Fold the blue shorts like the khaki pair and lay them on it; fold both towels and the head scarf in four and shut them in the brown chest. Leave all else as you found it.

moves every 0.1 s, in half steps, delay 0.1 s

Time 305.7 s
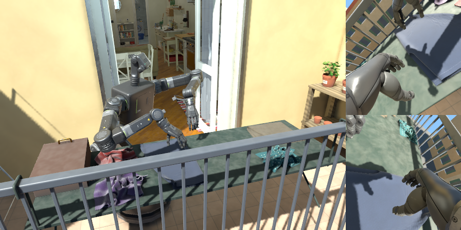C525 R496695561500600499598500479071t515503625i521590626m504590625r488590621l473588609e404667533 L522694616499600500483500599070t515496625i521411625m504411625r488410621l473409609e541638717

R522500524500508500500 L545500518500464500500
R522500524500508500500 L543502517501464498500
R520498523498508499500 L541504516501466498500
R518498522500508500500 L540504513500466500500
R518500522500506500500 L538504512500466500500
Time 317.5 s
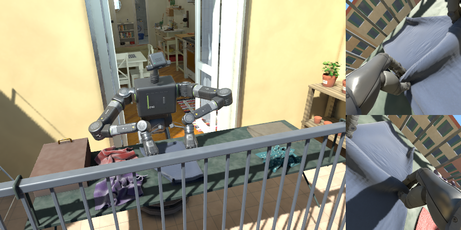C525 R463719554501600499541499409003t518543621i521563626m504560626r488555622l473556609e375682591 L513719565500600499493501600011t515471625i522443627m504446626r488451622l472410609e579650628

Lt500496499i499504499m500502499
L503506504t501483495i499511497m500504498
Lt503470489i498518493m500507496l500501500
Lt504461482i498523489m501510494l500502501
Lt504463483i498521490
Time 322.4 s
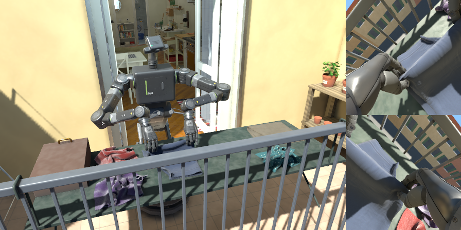C525 R462694554500600499540499409002t520543622i524562627m505558626r487552621l473553609e379665601 L513693566500600500493500600003t517465624i522446626m503448625r488451623l472412610e576642638

R499454502e507462513 L499452502m502511495e492472512
R499456502e507462513 L499456502e492474512
R499454502t499526487e507464513 L499454502e491474509
R499456502e507464513 L501458503e491474509
R499456502e508464511 L499456502e491476509
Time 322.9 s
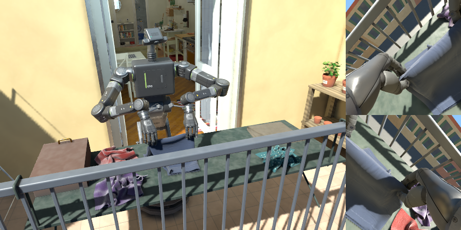C525 R462683554500600500540499408002t520543622i524562627m505558626r487552621l473553609e381656604 L513683566500600500493500600003t517465624i522446626m505448626r488451623l472412610e574636640

R499458502i496476490m500487494r500499500l500499500e508466511 L499458502e491480509
R499456502e510468512 L499456502e489482508
R499460502e510470512 L499458502e488484510
R499466502e511472514 L499466502e488488510
R499478502500500500500t499527486r501499500e511484514 L499478502e487500509
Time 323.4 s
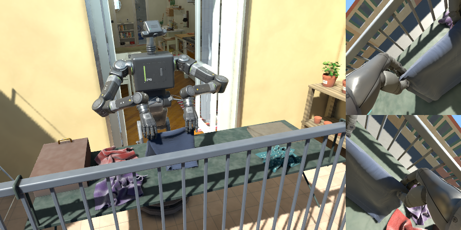C525 R462674554500600500540499408002t521543622i526562627m505558626r487552622l472552609e383648607 L513673566500600500493500600003t517465624i522446626m505448626r488451623l472412610e571631643

Re511500510 Le490512506
hold
hold
L499494502500500500500
L501494503
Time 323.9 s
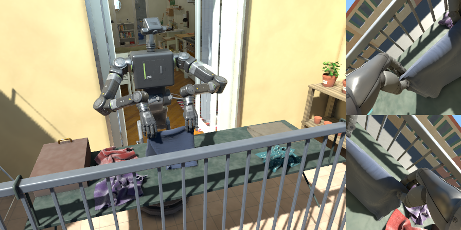C525 R462673554500600500540500408002t521543622i526562627m505558626r488551622l472552609e384648609 L513672566500600500493500600003t517465624i522446626m505448626r488451623l472412610e570633643

hold
hold
hold
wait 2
R499484502498500499500 L500484500498500499500
R499468502495500497500 L500468500496500500500
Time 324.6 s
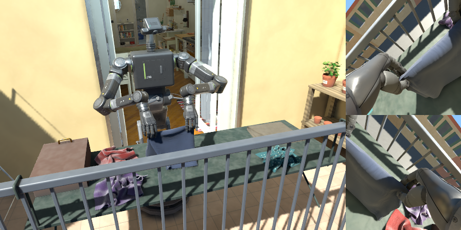C525 R462673554500600500540500408002t521543622i526562627m505558626r488551622l472552609e384648609 L513672566500600500493500600003t517465624i522446626m505448626r488451623l472412610e570633643

R497446501491500496500 L501446498491500500500
R497434501488500496500 L503434499488500501500
R496426500488500496500 L504428497487500500500
R497428501489500495500 L504430497487500498500
R497438501489500495500 L504440497489500499500
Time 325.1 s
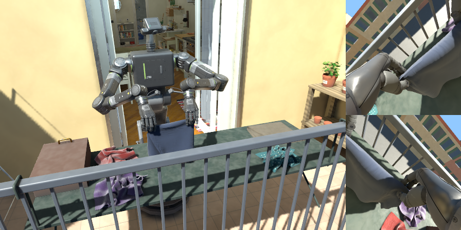C525 R462659553503600492540491409002t521543622i526562627m505558627r488551622l472552609e383644606 L514659564500600491493509599003t517465624i522446626m505448626r487451623l472412610e572628643

R497454501 L503454499492500498500
R497476501496500498500 L502474501
R499488502498500499500
hold
hold
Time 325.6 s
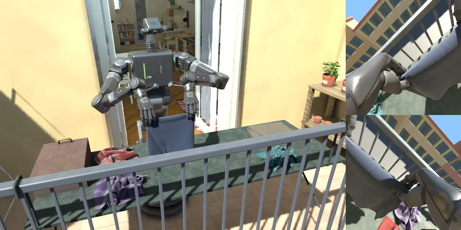C525 R462652553506599488540486409002t521543622i526562627m505558627r488551622l472552609e383643605 L514651564501599487494513599003t517465624i522446626m505447626r487451623l472412610e573626643

hold
hold
hold
hold
hold
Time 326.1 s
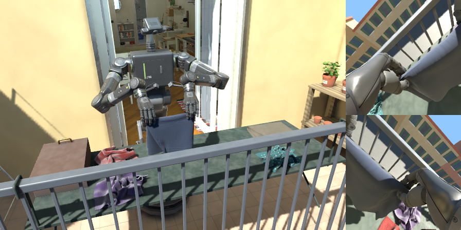C525 R462652553506599488540486409002t521543622i526562627m505558627r488551622l472552609e383643605 L514651564501599487494513599003t517465624i522446626m505447626r487451623l472412610e573626643

hold
hold
B500501499
B500504500
B499510500
